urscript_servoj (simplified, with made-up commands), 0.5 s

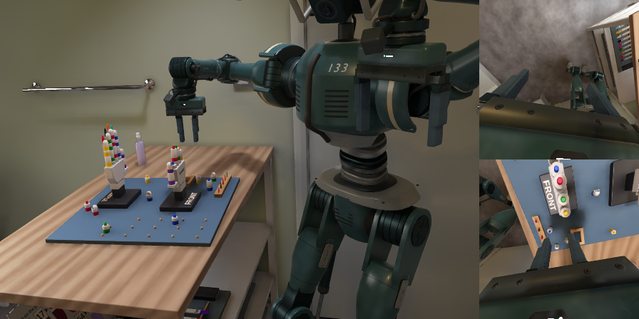R joints 105 100 -94 133 -85 99 -11, 279 -391 196, 1 0 -100, 70 -71 1, 32. L joints -3 120 23 105 124 -99 25, 352 386 373, 0 0 -100, 0 -100 0, 110. Torso joints 439. Base. Camera 891 771 552, -53 -78 -32, -81 58 -7
right: servoj([1.8303, 1.7381, -1.6469, 2.3140, -1.4853, 1.7246, -0.1935])
right: rq_move(180)
left: servoj([-0.0534, 2.0965, 0.4002, 1.8293, 2.1706, -1.7205, 0.4288])
left: rq_move(0)
set_torso([0.439])
set_base([0.000, 0.000, 0.0000])

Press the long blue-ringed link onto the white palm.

right: servoj([1.7085, 1.8985, -1.9457, 2.4498, -1.7929, 1.4471, -0.2133])
left: servoj([-0.0542, 2.0973, 0.4005, 1.8291, 2.1705, -1.7199, 0.4288])
set_base([0.000, 0.000, -0.0001])
